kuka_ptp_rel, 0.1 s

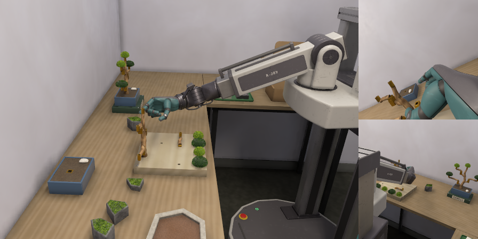R joints 13 65 35 110 -38 -48, 700 19 135, 48 83 -28, 88 -46 15, 41, tips 15 6 122, 15 88 122, 6 36 86, -8 31 78, -18 32 70. Torso joints 704. Base. Camera 748 1104 622, -13 -90 -42, -99 13 3

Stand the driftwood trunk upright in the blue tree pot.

PTP_REL {A1 -0.38, A2 -0.10, A3 0.2, A4 -0.42, A5 0.76, A6 2.65}
GRIP(41.0)
